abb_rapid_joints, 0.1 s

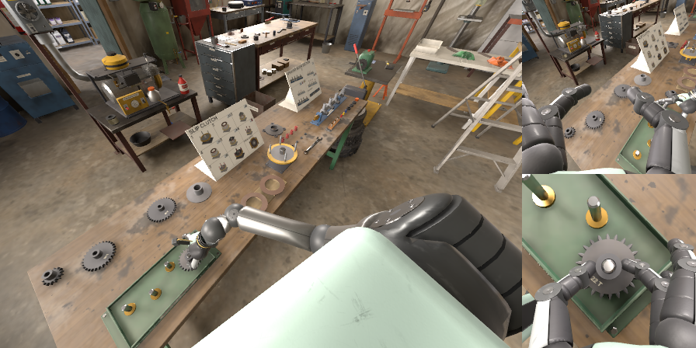R joints 16 16 -41 93 -51 -46 118, 469 54 50, 24 50 -83, 93 -36 6, 30, tips 0 -25 144, 23 78 145, 0 23 146, -23 78 145. L joints -25 36 60 139 -66 8 148, 444 360 453, 84 -48 -24, -53 -83 -19, 46, tips 0 33 145, 23 -102 130, 0 -31 147, -23 -102 130. Torso joints 934. Base. Camera 118 -41 799, 55 -36 -75, -55 -84 0
T_ROB_R: MoveAbsJ [16.1,16.3,-41.4,93.2,-50.7,-46.0,117.8], vmax, fine, tool0;
T_ROB_R: g_MoveTo 29.7;
T_ROB_R: Set_thumb [0.0,-24.9,144.4];
T_ROB_R: Set_index [23.0,78.1,145.2];
T_ROB_R: Set_middle [0.0,22.6,146.3];
T_ROB_R: Set_ring [-23.0,78.1,145.2];
T_ROB_L: MoveAbsJ [-25.0,35.8,60.4,138.5,-66.3,8.1,148.1], vmax, fine, tool0;
T_ROB_L: g_MoveTo 45.9;
T_ROB_L: Set_thumb [0.0,32.9,144.9];
T_ROB_L: Set_index [23.0,-102.1,129.6];
T_ROB_L: Set_middle [0.0,-30.6,146.6];
T_ROB_L: Set_ring [-23.0,-102.1,129.6];
Set_torso [934.1];
Set_base [0.0,0.0,0.0];

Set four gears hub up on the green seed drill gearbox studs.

T_ROB_R: MoveAbsJ [16.6,16.2,-38.7,97.1,-57.1,-48.4,123.5], vmax, fine, tool0;
T_ROB_R: g_MoveTo 44.8;
T_ROB_R: Set_thumb [0.0,-33.9,144.4];
T_ROB_R: Set_index [23.0,90.1,138.7];
T_ROB_R: Set_middle [0.0,31.1,146.3];
T_ROB_R: Set_ring [-23.0,90.1,138.7];
T_ROB_L: MoveAbsJ [-25.0,35.8,60.5,138.6,-66.3,8.1,148.2], vmax, fine, tool0;
T_ROB_L: Set_thumb [0.0,32.5,144.9];
T_ROB_L: Set_index [23.0,-102.1,129.5];
T_ROB_L: Set_middle [0.0,-30.7,147.0];
T_ROB_L: Set_ring [-23.0,-102.1,129.5];
